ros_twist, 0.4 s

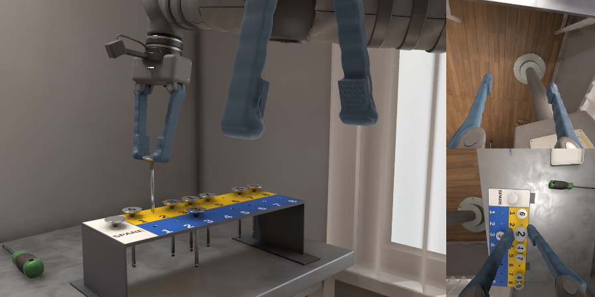R 663 -311 214, 6 18 -98, 95 -31 0, 31. L 338 43 308, 0 0 -100, -48 -88 0, 124. Camera 270 425 336, 34 -93 -14, -94 -34 0

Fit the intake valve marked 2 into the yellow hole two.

right_twist: {linear: {x: 0.000, y: 0.000, z: -0.097}, angular: {x: 0.00, y: 0.00, z: 0.00}}
right_gripper: {position: 0.021}
left_twist: {linear: {x: 0.000, y: 0.000, z: 0.000}, angular: {x: 0.00, y: 0.00, z: 0.00}}
left_gripper: {position: 0.124}
